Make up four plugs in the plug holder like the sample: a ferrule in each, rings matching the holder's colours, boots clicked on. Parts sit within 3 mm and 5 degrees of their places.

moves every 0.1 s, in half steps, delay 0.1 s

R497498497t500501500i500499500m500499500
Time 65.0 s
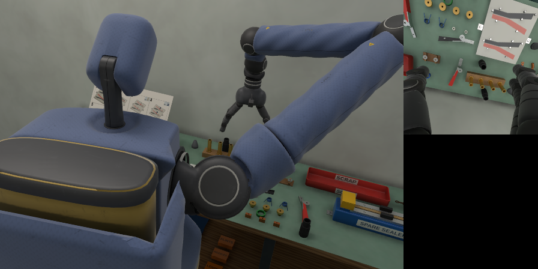C530 R555658536500600500402500518152t500408677i515590678m485590678e625547455

R494498500500498500500t500509500i500491500m500491500
R490498504500494500500t500512500i500488500m500488500
R486498509500488500500t500511500i500489500m500489500
R482498513500482500500t500509499i500490499m500490499
R480498514501478499500t500507499i500489499m500489499
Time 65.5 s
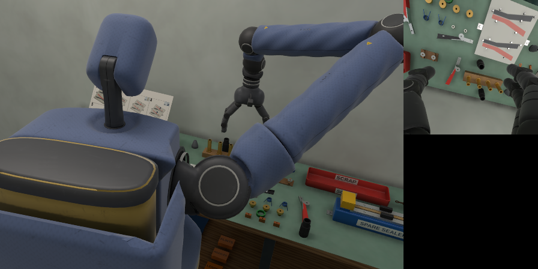C530 R553658537500600499401500512134t500421677i515577679m485577679e624547457

R480498514501476499500t500506500i500489500m500489500
R482496513500476500500t500506500i500488500m500488500
R482496513500476500500t500507500i500488500m500488500e487494513
R483498511501474501500t500508500i500488500m500488500e489494511
R482498510501474501500t500508500i500488500m500488500
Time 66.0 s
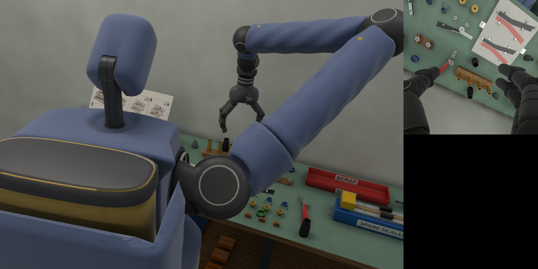C530 R549658541500600500401500489106t500431677i515560678m485560678e619545461

R485498510500476500500t500509500i500488500m500488500
R485498510501476499500t500509500i500488500m500488500
R485498510501474499500t500509500i500488500m500488500
R485498510500474500500t500509500i500488500m500488500
R485498510500476500500t500510500i500488500m500488500
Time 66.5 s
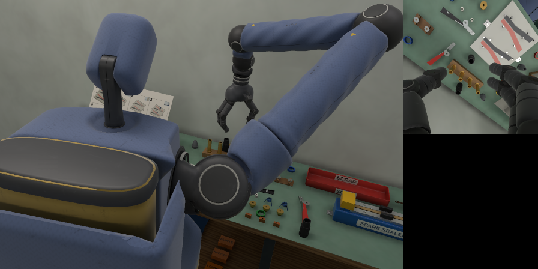C530 R545659545501600500406501466075t500444677i515542678m485542678e616543465

R483498509500474500500t500511500i500488500m500488500
R483498509500474500500t500512500i500488500m500488500e489496509
R486498509501474501500t500512500i500489500m500489500e487494507
R486496509500476500500t500512500i500495500m500495500e492496509
R486496509500476500500t500512500i500496500m500496500e492500511
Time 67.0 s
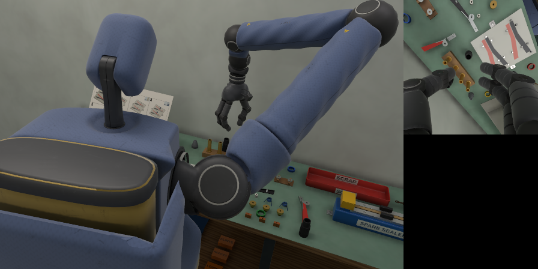C530 R542659548500600500417500444042t500461677i515525678m485525678e612542468

R485500510500474500500t500512500e490500513
R485500510501474499500t500504499i500495499m500495499
R485498510501474499500t500516494i500486495m500486495
R485498510501476501500t500504499i500497499m500497499
R483500511501476501500t500513496i500492497m500492497
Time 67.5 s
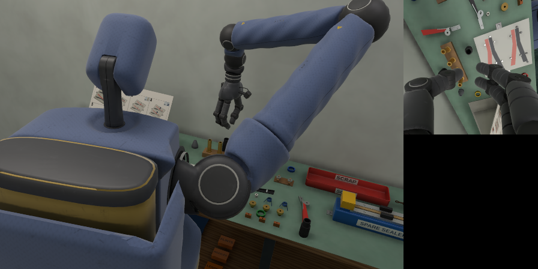C530 R538659551500600500433500426015t500478674i515516676m485516676e608540471

R483500511500474500500t500496503i500508503m500508503
R482500513500474500500
R480502514500476500500e482496516
R480504511501476499500
R480504511501478499500
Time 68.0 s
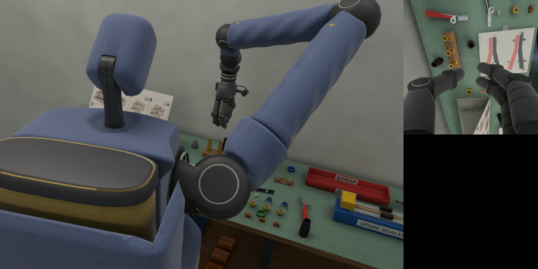C530 R534660555500600500452500412023t500477676i515522678m485522678e604539475

R483504511500484500500
R487506510500488500500
R490508507501492501500
R493508501501496501500
R496504499
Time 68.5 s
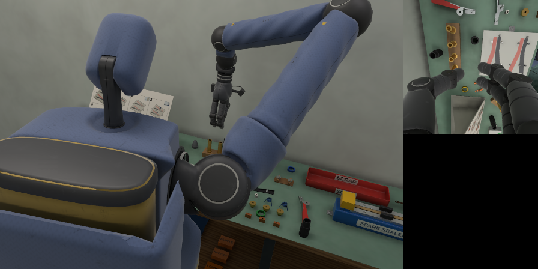C530 R531663557500600500463500407024t500476676i515522678m485522678e600539479

hold
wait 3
R497496497
R496494496
hold
hold
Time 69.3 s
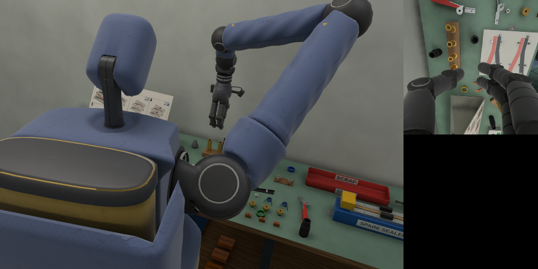C530 R531663557500600500463500407024t500476676i515522678m485522678e601540479

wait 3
Re500498506
R497500497
Re501496510
R499500499e503494511
Re503492511
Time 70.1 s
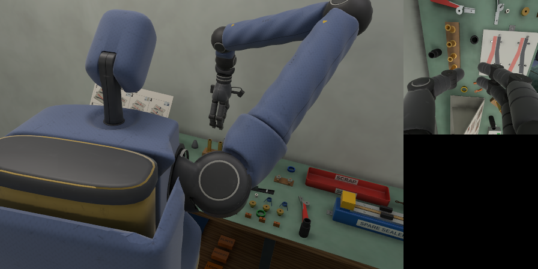C530 R531663557500600500463500407024t500476676i515522678m485522678e600539480

Re504494513
Re504492513
Re504490516
Re504490516
Re504488516
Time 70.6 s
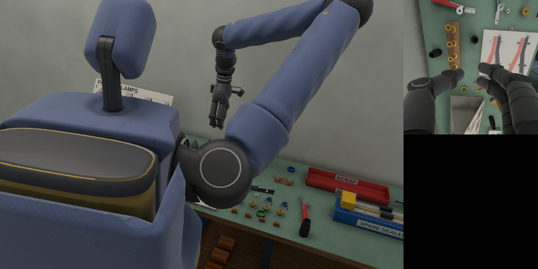C530 R531663557500600500463500407024t500476676i515522678m485522678e601535482

Re503486517
Re504486518
Re504486518
Re504486518
Re503486520
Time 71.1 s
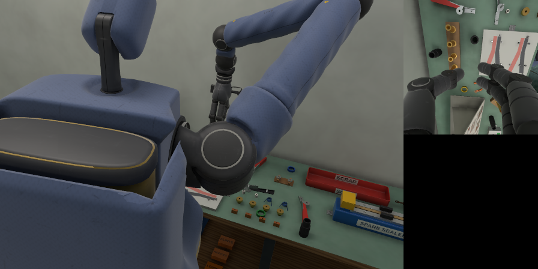C530 R531663557500600500463500407024t500476676i515522678m485522678e601530486

Re503486520
Re503486520
Re503488520
Re503488520
R499498499e502486518
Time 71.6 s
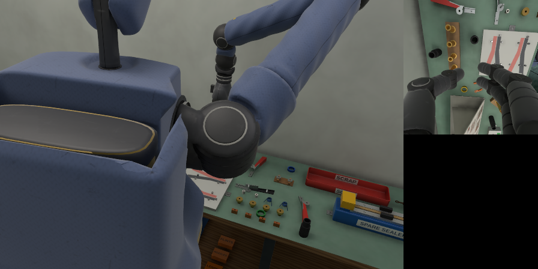C530 R530663557500600500463500407024t500476676i515522678m485522678e602524491

Re502486518
Re502488518
Re502488518
Re500488517
Re500490517
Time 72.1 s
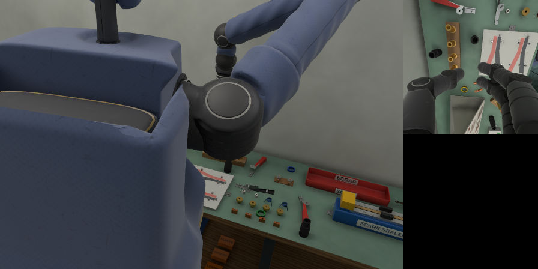C530 R531663557500600500463500407024t500476676i515522678m485522678e602519496

Re500490517
Re500488517
Re499488518
Re499490516
R499496499501500499500e500494514
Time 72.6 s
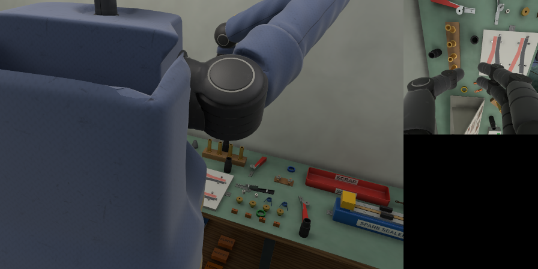C530 R530663557500600500463500407024t500476676i515522678m485522678e601515500

Re500496511
Re500494508
Re501496507
Re501498507
hold
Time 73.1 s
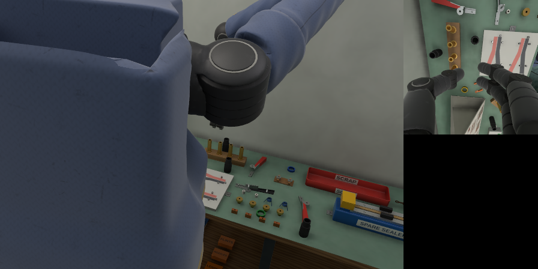C530 R531663557500600500463500407024t500476676i515522678m485522678e600512503

Re501500504
hold
hold
hold
hold
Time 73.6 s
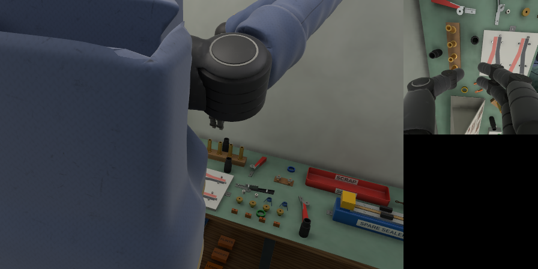C530 R531663557500600500463500407024t500476676i515522678m485522678e600511504

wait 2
R500496497
R504496496 B500501501
R508496494 B500503502
R510496493 B501504503
R514496491500502500500 B501505504
R520496491 B501506505
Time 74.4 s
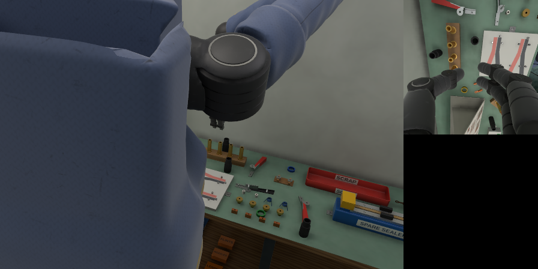C530 R531663557500600500464500407024t500476676i515522678m485522678e600511504

R524498487500502500500 B501506506
R528496486500504500500 B501507506
R532496484e524498481 B501509507
R534496483500502500500 B501510508
R535498481499504499500 B502510509
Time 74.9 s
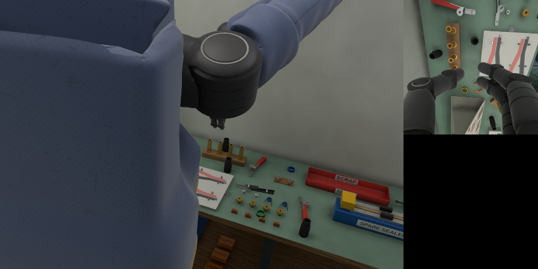C530 R531663557499600500463500407024t500476676i515522678m485522678e601511503

R539500480499504499500 B502511509
R544498481500504500500 B502512510
R547496478500504500500 B501513511
R549496476501504499500e537500466 B502514512
R549496476501506499500 B502514512
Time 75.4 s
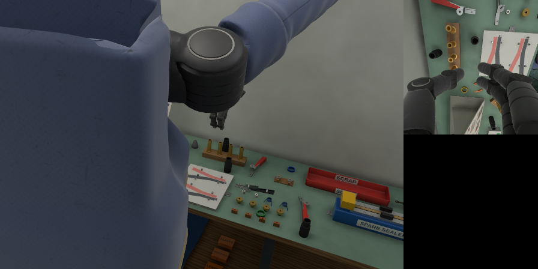C530 R531663557499600500463500407024t500476676i515522678m485522678e600511502

R551496477 B502514512
R556498474499504499500 B502515512
R561498473499506499500e544506456 B502516513
R559496474500506500500e543504453 B502516514
R559496471500506500500e545506452 B502516514
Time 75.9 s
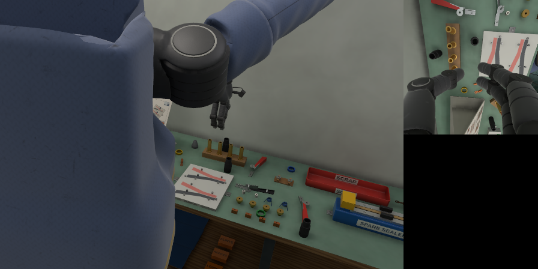C530 R531663557500600500463500407024t500476676i515522678m485522678e599511500

R559496471500506500500 B503517514
R562498471499506499500 B503517514
R563498473499506499500 B502517514
R563498473501506499500e545512446 B502517514
R565496468501506499500 B503518515
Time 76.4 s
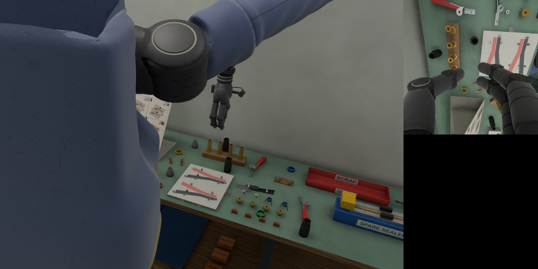C530 R531663557500600500463500407024t500476676i515522678m485522678e597513497

R561496470500506500500 B503517514
R562498471499506499500e549530442 B502517514
R562498471499506499500e550536440 B502517514
R562498471e549536439 B502517514
R561496473501504499500e545532437 B502516514
